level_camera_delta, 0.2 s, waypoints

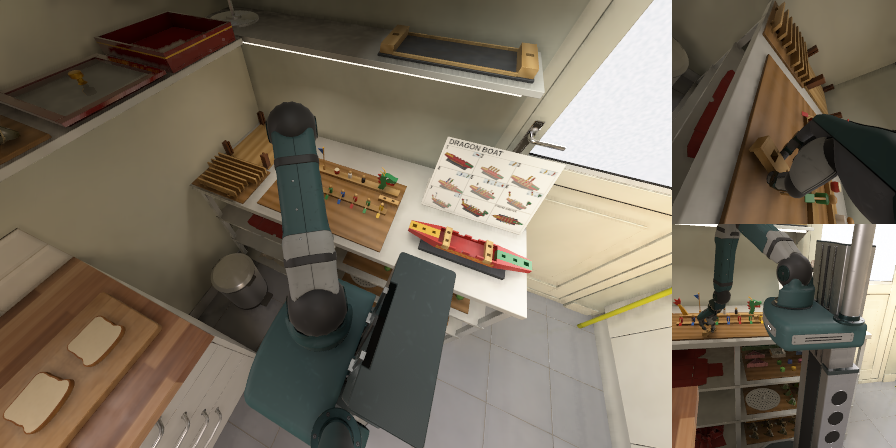R -120 818 646, 29 94 19, -57 1 82, 10, tips 16 30 124, 16 65 125, 6 44 73. Base. Head -65 55. Camera 1670, 0 82 57, 100 0 0

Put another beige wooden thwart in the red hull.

R500486500501500500490t501508497i501491497m500500497 B500500500
